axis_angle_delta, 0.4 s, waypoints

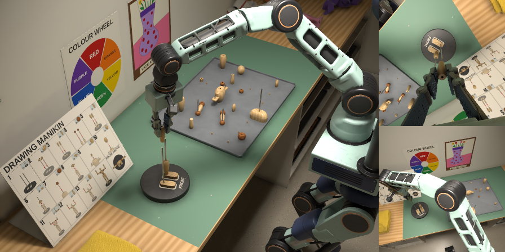R 516 361 278, 13 -7 -99, 42 91 -1, 20. Base. Camera -173 1364 1339, 38 -65 -65, -86 -51 0

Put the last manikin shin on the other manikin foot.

position: -0.1 0.1 -0.9; rotation: 0.86 0.51 0.00 0.5; gripper: 0.0
base: 0.0 0.0 0.0
